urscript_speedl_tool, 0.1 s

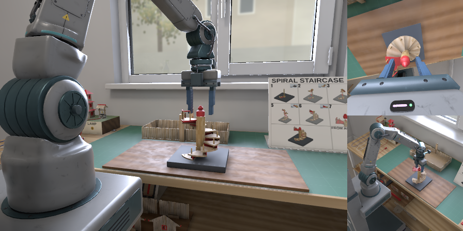R 82 102 691, 0 100 0, 90 0 -43, 56. Base. Camera 272, 0 17 99, 100 1 0

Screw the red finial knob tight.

speedl(in_tool([-0.010, -0.004, -0.136, 0.00, 0.00, 0.00]), a=5)
rq_move(126)
set_base([0.000, 0.000, 0.00])
